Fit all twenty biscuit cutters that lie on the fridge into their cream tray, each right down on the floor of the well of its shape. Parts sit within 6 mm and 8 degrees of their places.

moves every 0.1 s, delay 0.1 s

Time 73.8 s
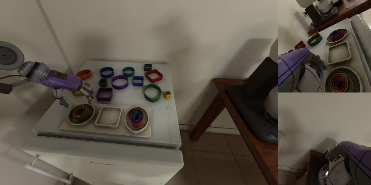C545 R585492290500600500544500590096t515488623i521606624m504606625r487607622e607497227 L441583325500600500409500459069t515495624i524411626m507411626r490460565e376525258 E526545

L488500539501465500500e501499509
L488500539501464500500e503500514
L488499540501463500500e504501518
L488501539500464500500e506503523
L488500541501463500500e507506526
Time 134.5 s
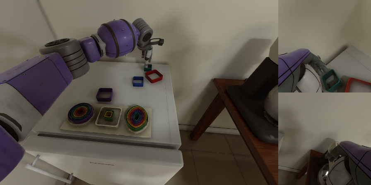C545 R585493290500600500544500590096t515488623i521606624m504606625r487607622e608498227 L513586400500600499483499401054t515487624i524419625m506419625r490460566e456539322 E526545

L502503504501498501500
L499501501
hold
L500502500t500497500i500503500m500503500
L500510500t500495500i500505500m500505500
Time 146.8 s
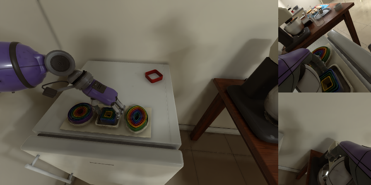C545 R585493290500600500544500590096t515488623i521606624m504606625r487607622e608497227 L471588314499600500401499515064t515493624i524414625m507415625r490458557e385529283 E526545

L494489516499498499500r500502506
L489493531500496499500r500501505
L485497543500495500500
L482502550500494500500
L481505552500493500500r500500501
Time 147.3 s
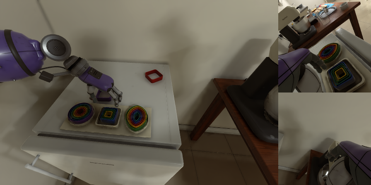C545 R585493290500600500544500590096t515488623i521606624m504606625r487607622e608497227 L466584329500600500400500509074t515498624i524409625m507409625r490460565e387531287 E526545

L484509542500494501500
L489511529500496501500
L495507514m500499500
L499502505501499500500
hold
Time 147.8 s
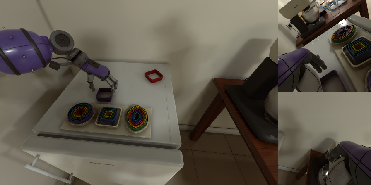C545 R585493290500600500544500590096t515488623i521606624m504606625r487607622e608497227 L460587345500600499400500502074t515498624i524409625m507409625r490460566e391533291 E526545

hold
L500510500t500497500i500503500m500503500
L499518500t500495500i500505500m500505500e501500502
L499517500t500495500i500505500m500505500
L500508501t500495500i500505500m500505500
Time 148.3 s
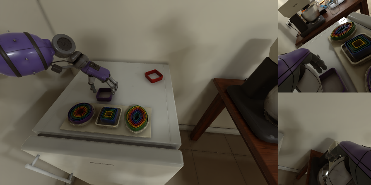C545 R585493290500600500544500590096t515488623i521606624m504606625r487607622e608497227 L460592345500600500400500502067t515494624i524413625m507412625r490460566e391534292 E526545

L500504500t500495500i500505500m500505500
Lt500499500i500501500m500501500
Lt500495500i500502500m500502499r500500499
L500499500t501490500i499504500m500503499r500500497
L500490500
L501480498500501500500i500505500m500505500r500500497
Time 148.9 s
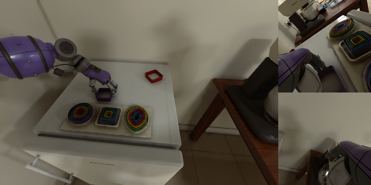C545 R585493290500600500544500590096t515488623i521606624m504606625r487607622e608498227 L460592345500600500400500502062t515492624i523415625m507415625r490460564e391534292 E526545

L503474492t500491500r500500497
L506473484500501500500
L511479470500503500500r500500497
L515488458500504500500
L518497450500505500500i499505500r500499497
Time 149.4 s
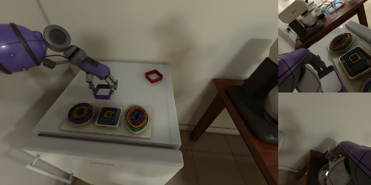C545 R585493290500600500544500590096t515488623i521606624m504606625r487607622e608498227 L464581333500600501400500506062t515492624i524415625m507415625r490460559e387530287 E526545

L519502449499505500500
L515504459499504500500
L510504471r500499499
L505503485499501499500
L502502495
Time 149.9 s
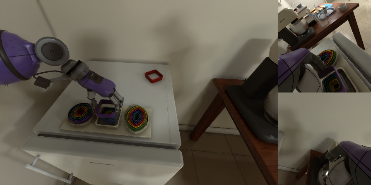C545 R585493290500600500544500590096t515488623i521606624m504606625r487607622e608498227 L471582315500600500401499511062t515492624i524415625m507415625r490458557e385528282 E526545

Lr500499499
L500500500
L500500500
L501503500
L501507501500501500500
L501511501
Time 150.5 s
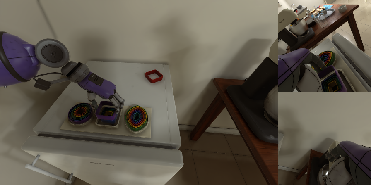C545 R585493290500600500544500590096t515488623i521606624m504606625r487607622e608498227 L471583314500600500401500512062t515492624i524415625m507415625r490457556e385529283 E526545

L500514501
L500515500
L500514500
L500511500
L500507500
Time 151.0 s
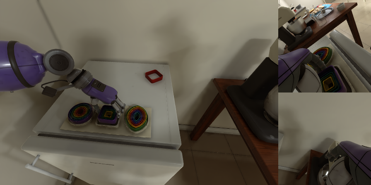C545 R585493290500600500544500590096t515488623i521606624m504606625r487607622e608498227 L471591315500600500401500512062t515492624i524415625m507415625r490457556e385530284 E526545

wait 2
L500503500
hold
Lt500493500i500503500m499503500
Lt500497500i500501500m500501500
L499502500t500501500i500499500m500499500
Lt500501500i500498500m500498500
L500501499t500501500i500497500m500497500
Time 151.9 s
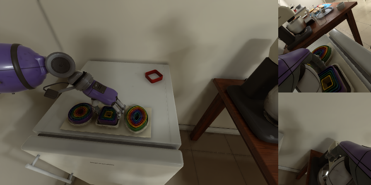C545 R585493290500600500544500590096t515488623i521606624m504606625r487607622e608498227 L471591315500600500401500512065t515494624i524415625m507415625r490457556e385530284 E526545

L500499499t500502500i500497500m500497500
L500495500t500505500i500492500m500492500r500501502
L500488500t500509500i500490500m500487500r500501505
L501483501t500506500i500493500m500492500r500501505
L504484505500498500500m500497500r500501506
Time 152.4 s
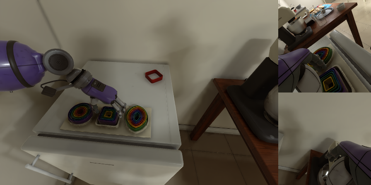C545 R585493290500600500544500590096t515488623i521606624m504606625r487607622e608498227 L471587315500600500401500512084t515503624i524404625m506403625r490458560e385529283 E526545

L509490511500496500500r500501505
L516495522500494500500r500501504
L524498532500492500500
L531499542500489500500e528512536
L536500548500487500500
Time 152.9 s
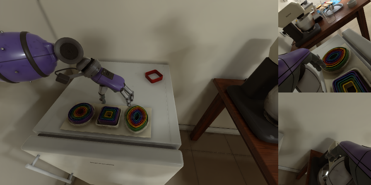C545 R585493290500600500544500590096t515488623i521606624m504606625r487607622e608498227 L481584328500600499400500500084t515503624i524404625m506403625r490460566e393534294 E526545

L539499552501485500500
L538501551501485500500
L539500552501485500500
L539500552501486500500e546505529
L539500553502486500500e548501526
